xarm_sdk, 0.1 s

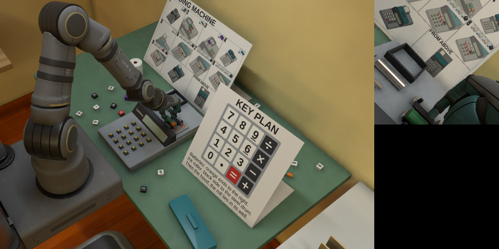R 450 72 79, 0 0 -100, 100 -1 0, 7, tips 13 25 105, 13 52 106, 5 36 62. Base. Camera -85 -705 1101, 41 52 -75, 80 -61 1
arm.set_servo_cartesian([449.7, 72.3, 79.1, 179.7, -0.2, 89.2])
arm.set_gripper_position(69)
arm.move_thumb(13.1, 24.8, 104.8)
arm.move_index(13.1, 51.7, 105.5)
arm.move_middle(5.5, 36.3, 62.1)
base.move(0.0, 0.0, 0.0)

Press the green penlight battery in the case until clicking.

arm.set_servo_cartesian([450.1, 71.8, 76.6, 179.6, 0.0, 89.2])
arm.set_gripper_position(0)
arm.move_thumb(13.1, 30.8, 104.8)
arm.move_index(14.1, 45.7, 105.5)
arm.move_middle(5.4, 36.4, 62.2)
base.move(0.1, 0.0, 0.0)
